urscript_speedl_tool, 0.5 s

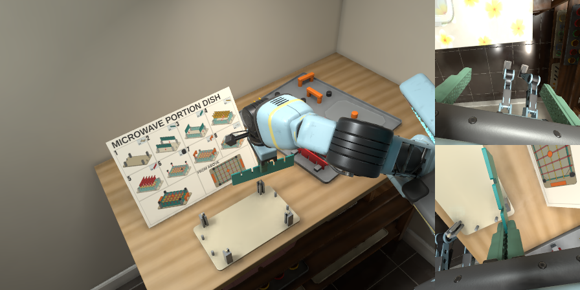R 37 780 676, 1 100 0, -30 0 95, 3. L 221 658 54, 0 100 0, -21 0 98, 110. Base. Camera 905, -9 70 71, 99 13 0

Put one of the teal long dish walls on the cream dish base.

speedl(in_tool([0.204, -0.033, 0.016, 0.00, 0.00, -0.38]), a=5) # right
rq_move(255) # right
speedl(in_tool([0.000, 0.000, 0.000, 0.00, 0.00, 0.00]), a=5) # left
rq_move(0) # left
set_base([0.000, 0.000, 0.000])
